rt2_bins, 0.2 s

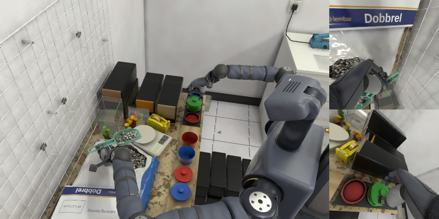R 523 -389 114, 0 0 -100, 100 5 0, 35, tips 16 26 125, 23 75 126, 6 76 125, -10 40 63, -21 39 57. L 714 178 141, 89 -44 -10, 7 -7 99, 0, tips 16 -38 124, 22 -53 125, 4 -51 126, -12 -49 121, -27 -47 108. Base. Camera 125 691 1044, 36 -65 -67, -86 -50 3

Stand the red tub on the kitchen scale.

0 117 152 133 128 128 135 17 128 115 126 127 138 127 128 140 127 128 128 128 128 128 128 128 128 128 128 128 128 255 128 128 128 128 128 128 128 128 128 128 128 128 128 128 128 128 128 128
